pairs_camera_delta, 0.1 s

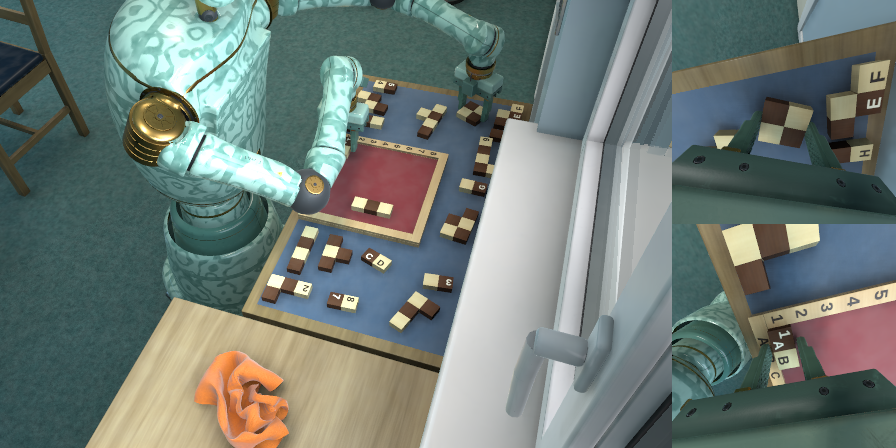R 22 -194 1535, 5 63 78, 94 23 -25, 36. L 349 -289 1605, 5 63 78, 72 51 -46, 59. Base. Camera 1100, -5 -63 -78

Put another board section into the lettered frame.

R: position x=+0 y=-1 z=-1 rotation rx=+0.0 ry=-0.1 rz=+0.2 grip=+7 | L: position x=-1 y=-2 z=-2 rotation rx=+0.0 ry=+0.1 rz=+0.0 grip=-10 | base forward=+0 left=+0 turn_left=+0.0
